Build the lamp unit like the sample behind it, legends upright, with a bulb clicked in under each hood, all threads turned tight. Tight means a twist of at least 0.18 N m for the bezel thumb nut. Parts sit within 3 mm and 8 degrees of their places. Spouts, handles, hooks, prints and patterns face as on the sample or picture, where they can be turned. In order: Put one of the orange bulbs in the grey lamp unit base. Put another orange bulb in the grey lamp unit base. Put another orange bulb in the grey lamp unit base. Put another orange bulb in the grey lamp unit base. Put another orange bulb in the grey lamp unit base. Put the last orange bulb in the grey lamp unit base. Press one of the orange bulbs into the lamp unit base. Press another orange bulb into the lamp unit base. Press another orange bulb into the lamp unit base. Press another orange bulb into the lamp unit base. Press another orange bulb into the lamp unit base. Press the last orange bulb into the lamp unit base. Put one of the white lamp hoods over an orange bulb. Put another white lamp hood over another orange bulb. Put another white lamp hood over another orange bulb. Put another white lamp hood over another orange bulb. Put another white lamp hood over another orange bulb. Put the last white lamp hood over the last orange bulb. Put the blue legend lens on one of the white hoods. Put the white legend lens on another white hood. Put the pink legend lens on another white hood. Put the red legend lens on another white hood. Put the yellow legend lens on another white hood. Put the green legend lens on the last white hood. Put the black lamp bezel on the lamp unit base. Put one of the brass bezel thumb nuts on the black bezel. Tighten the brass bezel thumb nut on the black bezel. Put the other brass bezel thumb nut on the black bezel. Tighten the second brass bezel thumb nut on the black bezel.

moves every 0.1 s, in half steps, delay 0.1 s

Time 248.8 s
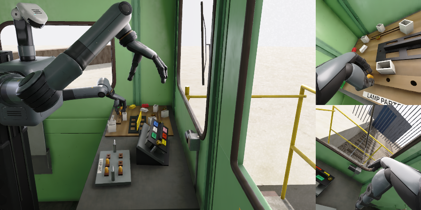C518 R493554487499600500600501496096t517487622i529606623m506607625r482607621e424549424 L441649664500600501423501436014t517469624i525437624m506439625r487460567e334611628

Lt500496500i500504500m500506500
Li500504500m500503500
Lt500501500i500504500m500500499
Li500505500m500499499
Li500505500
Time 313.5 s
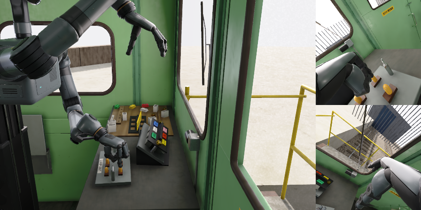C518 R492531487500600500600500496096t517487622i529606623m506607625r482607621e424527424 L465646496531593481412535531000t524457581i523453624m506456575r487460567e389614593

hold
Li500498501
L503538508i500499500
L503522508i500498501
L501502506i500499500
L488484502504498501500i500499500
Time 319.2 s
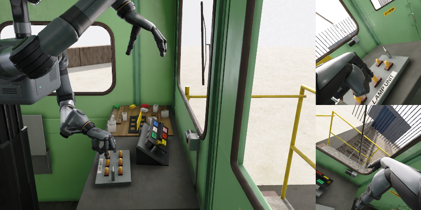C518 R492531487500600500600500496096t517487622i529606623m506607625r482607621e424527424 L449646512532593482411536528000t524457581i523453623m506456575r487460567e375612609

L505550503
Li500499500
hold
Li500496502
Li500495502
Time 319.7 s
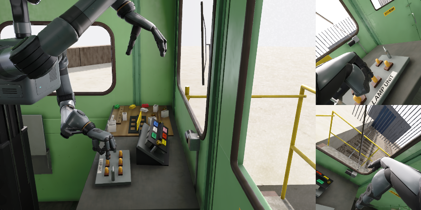C518 R492531487500600500600500496096t517487622i529606623m506607625r482607621e424527424 L449646512532593481411536528000t524456581i523454623m506456575r487460567e375612609

L501544504i500496502
L503530504i500499501
L503514504i500498501
L504492510i500501500
L501472518i500499500
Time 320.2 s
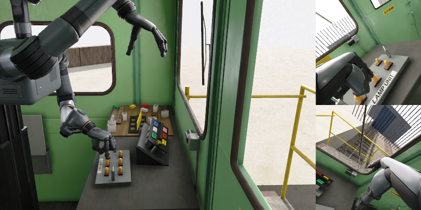C518 R493531487499600500600501496096t517487622i529606623m506607625r482607621e424527424 L449645513530594483410533529000t524456581i524452624m506456575r487460567e375612609

L496470537e495486533
L489484555i500499500e486478549
L486498563500498500500i500501500e476474554
L489502558i500503499e476474551
L495510541i500502500e481480535
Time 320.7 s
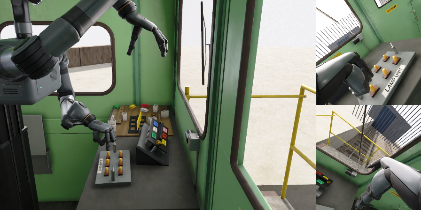C518 R493531487500600500600500496096t517487622i529606623m506607625r482607621e424527425 L447641526530594484410533528000t524456581i523453624m506456575r487460567e371607621

L498516523e489488520
L498518511i500499501
L499514504
L500512500
L500512500
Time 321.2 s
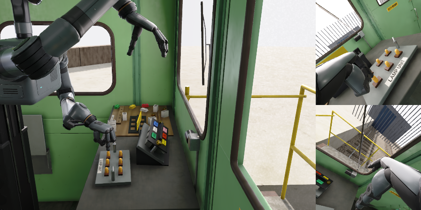C518 R493531487499600500600501496096t517487622i529606623m506607625r482607621e424527425 L447645529530594484410533528000t524456581i523453624m506456575r487460567e369606623

L500516502i500499500
L500520502
L500526502i500498501
L501530504i500496502
L499530504i500497501
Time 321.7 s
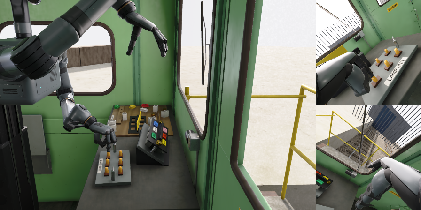C518 R492531487500600500600500496096t517487622i529606623m506607625r482607621e424527424 L447646529531594483410535528000t524456581i523454623m506456575r487460567e369606623

Li500499500
hold
hold
L501508504i500498501
L501488504505498505500i500498501
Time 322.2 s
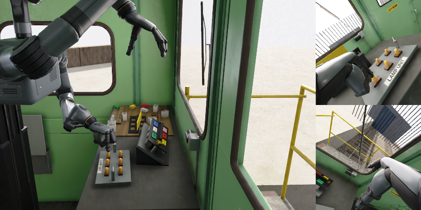C518 R492531487500600500600500496096t517487622i529606623m506607625r482607621e424527424 L447646529531594483410535528000t524457581i523454623m506456575r487460567e368606623

L506470501510498515500e527506492
L508454497514498526500e548512482
L504452497517500532500i500501500
L501456496517500532500
L501462496514500526500
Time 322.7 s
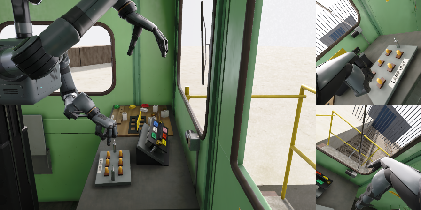C518 R493531487499600500600501496096t517487622i529606623m506607625r482607621e424527424 L447637530512599494405513529000t524456581i524452624m506456575r487460567e376608620

L502470498511500520500
L500482500506500511500
hold
L500500500
hold
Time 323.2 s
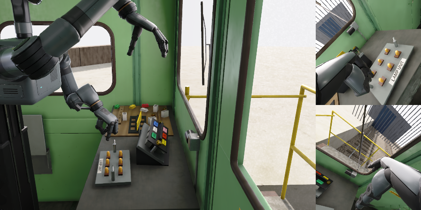C518 R493531487499600500600501496096t517487622i529606623m506607625r482607621e424527424 L447632529500600500404500529000t524456581i523453624m506456575r487460567e383610613

hold
Lt499499508i501491503m500500504
Lt497508528i502472505m500495522
Lt495532542i504457503m500476541
Lt494550534i505452498m500445544
Lt496545517i503466495m500447528
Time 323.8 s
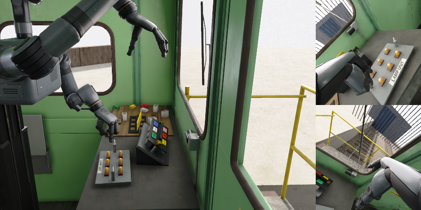C518 R493531487499600500600501496096t517487622i529606623m506607625r482607621e424527424 L447632529500600500404500529022t520471616i526420629m506445607r487460567e383610613

Lt498530501m500459509
Lt499514497i501493498m500482499
Lt500507498m500492499
hold
hold
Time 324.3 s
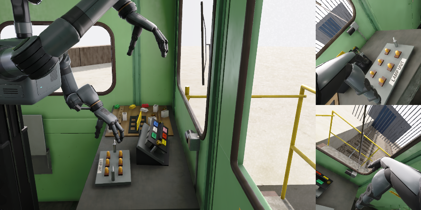C518 R493531487499600500600501496096t517487622i529606623m506607625r482607621e424527424 L447632529500600500404500529096t517512622i529394623m506394624r487460567e383610613

L503496518t500497501i500503501m500504500
L506494539500504500500t500491502i499508501m500510500
L511498565500512500500t500489502i499511501m500512500
L511506583500522500500t500490501i499512500m500512500
L509510596500532500500t500489500i499512500m500512500e473430608
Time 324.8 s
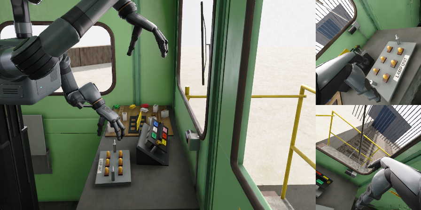C518 R493531486499600500600501496096t517487622i529606623m506607625r482607621e424527424 L449631539500600500406500535083t517504624i528404625m506404625r487460567e379604625

L506512598500538500500t500490500i499512500m500512500e473410612
L502512599500540500500t500490500i499512500m500512500
L498512598500540500500t500489500i499512500m500512500
L493512596500538500500t500490500i500505500m500505500
L491512597498538502500t500491500i500505500m500505500
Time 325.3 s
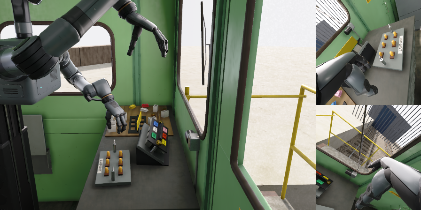C518 R493531487499600500600501496096t517487622i529606623m506607625r482607621e424527424 L450634565501600501425500566050t517489624i526422625m506422625r487460567e373575651

L487512597498540502500t500500499r500500499
L483512594500538500500t500497499i500506499m500505499r500500497
L483510582500532500500i500501500m500501500r500500499
L483508570500528502500t500496500i500501500m500501500
L484506565500526502500t500499500i500498500m500499500r500500502
